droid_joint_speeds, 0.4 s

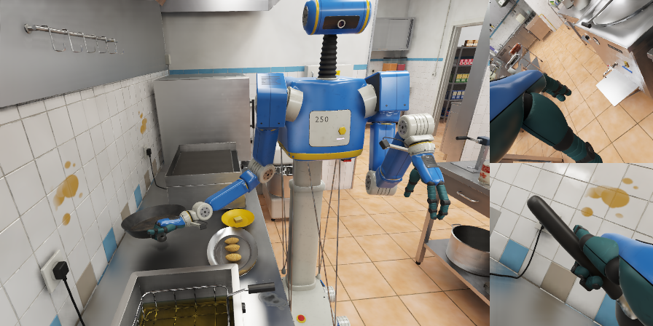R joints -21 -1 51 88 36 5 -2, 243 -681 147, 50 -51 -70, 14 -75 64, 0, tips 54 103 76, 21 41 76, 5 36 68. L joints 16 -4 -8 136 -9 -115 6, 467 137 401, 0 0 -100, -100 0 0, 96, tips 15 12 123, 21 -106 124, 4 -106 125. Torso joints 848. Base. Camera 1085 -393 793, -93 6 -37, 8 100 -2

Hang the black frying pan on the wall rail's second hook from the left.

[0.99, -0.34, 1.18, 0.63, -0.64, -0.75, -0.17, 1.00, 0.000, 0.000, 0.000, 0.000, -0.003, -0.002, 0.000, 0.000, 0.000, 0.00, 0.00, -0.01, 0.00, -0.01, 0.00, 0.00, 0.00, 0.000, 0.000, 0.000, 0.000, 0.000, 0.000, 0.000, 0.000, 0.000, 0.000, 0.000, 0.000, 0.000]
